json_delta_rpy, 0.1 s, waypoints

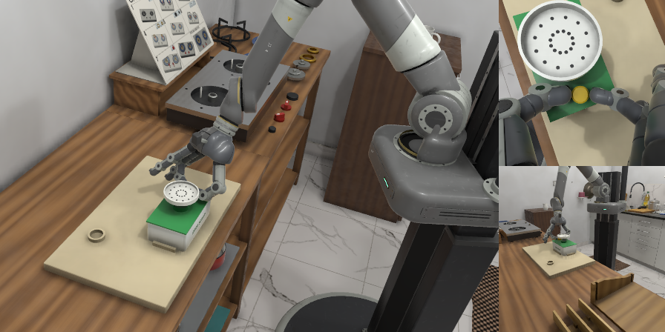R 598 -43 94, 42 38 -82, 71 -70 4, 23, tips 0 -26 156, 30 103 174, 0 20 159, -30 96 176. Camera 588 956 893, -11 -81 -57, -99 5 12

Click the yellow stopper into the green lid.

{"arm": {"position": {"x": -5.4, "y": -5.4, "z": 33.2}, "rotation": {"roll": 0.2, "pitch": -0.3, "yaw": 0.6}, "grip": 0.24, "thumb": {"thumb_x": 0.0, "thumb_y": -8.5, "thumb_z": 2.2}, "index": {"index_x": 0.0, "index_y": 13.7, "index_z": -10.0}, "middle": {"middle_x": 0.0, "middle_y": 10.5, "middle_z": 1.1}, "ring": {"ring_x": 0.0, "ring_y": 20.7, "ring_z": -12.6}}}
